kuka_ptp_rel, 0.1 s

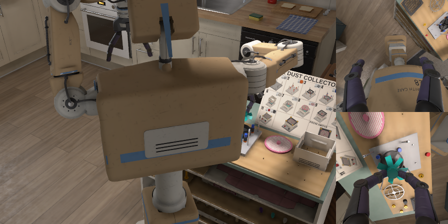R joints 81 59 -98 86 -75 -3 4, 374 -445 163, -1 1 -100, -40 92 1, 23, tips 0 -19 146, 0 20 147. L joints 158 2 -108 93 -70 67 -88, 275 72 558, 0 0 -100, 0 -100 0, 126, tips 0 75 146, 0 -74 147. Torso joints 703. Base. Camera -952 204 1148, 81 -18 -56, -22 -97 -2

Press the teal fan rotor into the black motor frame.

R: PTP_REL {A1 -1.82, A2 -1.00, A3 -0.37, A4 -1.94, A5 2.02, A6 -0.30, A7 -0.94}
R: GRIP(7.6)
